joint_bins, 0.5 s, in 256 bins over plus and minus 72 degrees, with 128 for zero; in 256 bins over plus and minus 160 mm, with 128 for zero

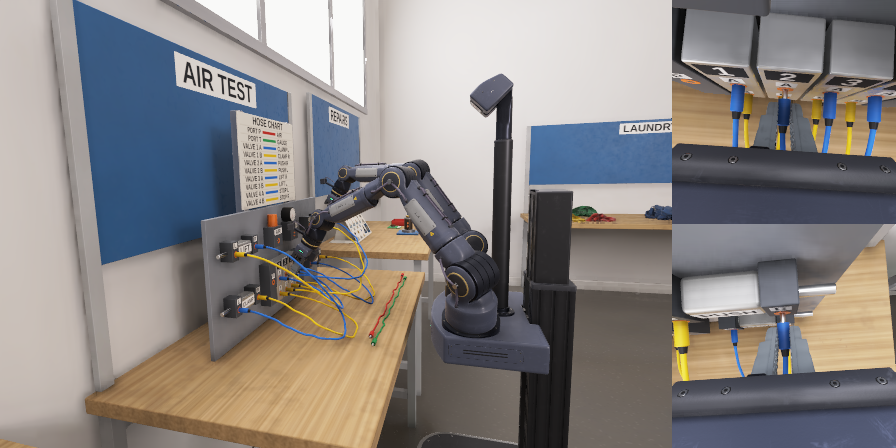R joints -17 37 -46 55 19 62 -23, 662 -345 296, 49 0 -87, 0 -100 0, 12. L joints -39 53 -29 72 -12 36 28, 660 27 152, 53 0 -85, 0 -100 0, 12. Torso joints 468. Base. Camera 98 1299 511, 30 -95 -14, -96 -29 -3

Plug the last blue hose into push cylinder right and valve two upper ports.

134 135 130 116 130 133 130 0 133 133 130 118 129 132 125 1 128 127 128 128
